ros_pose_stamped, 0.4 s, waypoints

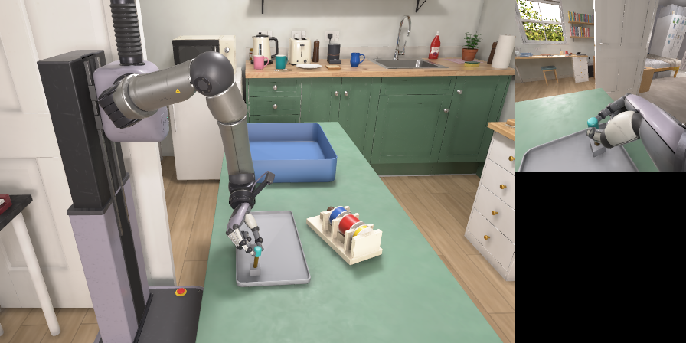R 390 -377 70, 53 -54 -65, -68 -73 6, 4, tips 13 29 104, 13 53 105, 5 37 58, -8 34 51. Base. Camera 385 -1049 583, 1 90 -43, 100 -2 -1
pose: {position: {x: 0.3900, y: -0.3767, z: 0.0703}, orientation: {x: 0.851, y: -0.319, z: 0.377, w: 0.178}}
gripper: {position: 0.0039}
thumb: {thumb_x: 0.0129, thumb_y: 0.0286, thumb_z: 0.1042}
index: {index_x: 0.0131, index_y: 0.0534, index_z: 0.1052}
middle: {middle_x: 0.0055, middle_y: 0.0368, middle_z: 0.0577}
ring: {ring_x: -0.0083, ring_y: 0.0342, ring_z: 0.0511}
base: {forward: 0.0000, left: 0.0000, turn_left: 0.000}

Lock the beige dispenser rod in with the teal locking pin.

pose: {position: {x: 0.4080, y: -0.3546, z: 0.1164}, orientation: {x: 0.857, y: -0.278, z: 0.399, w: 0.172}}
gripper: {position: 0.0000}
thumb: {thumb_x: 0.0139, thumb_y: 0.0395, thumb_z: 0.1007}
index: {index_x: 0.0146, index_y: 0.0424, index_z: 0.1020}
middle: {middle_x: 0.0055, middle_y: 0.0368, middle_z: 0.0552}
ring: {ring_x: -0.0083, ring_y: 0.0342, ring_z: 0.0494}
base: {forward: -0.0001, left: 0.0000, turn_left: 0.000}
